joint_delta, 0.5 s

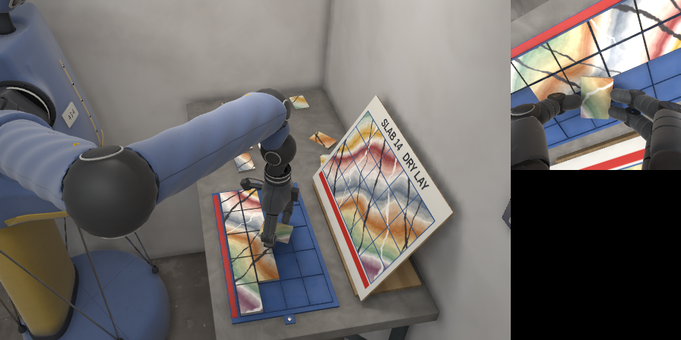R joints 127 51 -129 120 -71 15 87, 656 -336 892, 0 1 -100, 39 92 1, 41, tips 0 -33 159, 15 31 160, -15 31 160. Torso joints 556. Base. Camera 539 -1137 1810, 6 74 -66, 100 -10 -1

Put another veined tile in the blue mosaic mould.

R546623461476432479690485t500509496i500494498m500494498 B500500500
